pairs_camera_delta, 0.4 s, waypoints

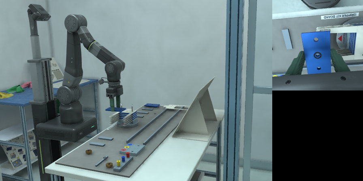R -115 96 1652, 4 98 20, 41 -20 89, 55. Base. Camera 585, -4 -98 -21

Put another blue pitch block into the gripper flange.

position x=+45 y=-36 z=+88 rotation rx=+0.5 ry=+0.0 rz=-0.2 grip=-10 | base forward=+0 left=+0 turn_left=+0.0
